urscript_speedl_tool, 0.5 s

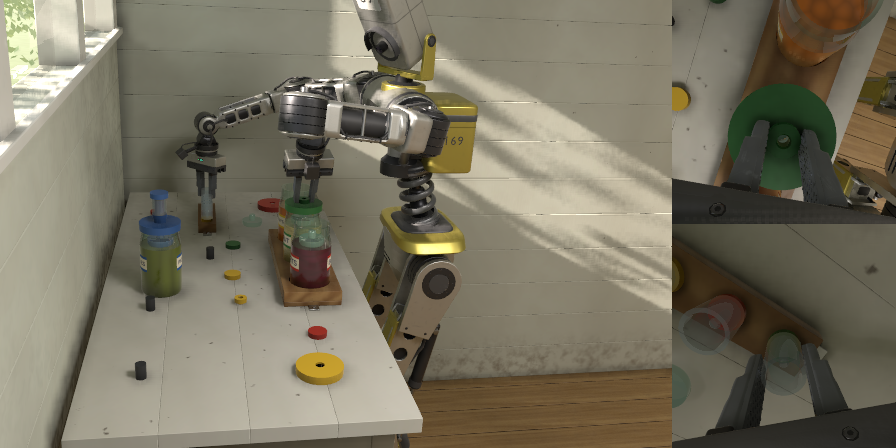R -347 682 2064, 0 100 0, -83 0 55, 32. L -48 555 1691, -8 96 26, 96 1 28, 27. Base. Camera 750, 2 34 94, 100 -5 0

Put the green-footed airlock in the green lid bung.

speedl(in_tool([-0.001, -0.002, 0.001, 0.00, 0.00, 0.00]), a=5) # right
rq_move(255) # right
speedl(in_tool([0.005, 0.000, -0.021, 0.00, 0.00, 0.00]), a=5) # left
rq_move(255) # left
set_base([0.000, 0.000, 0.000])
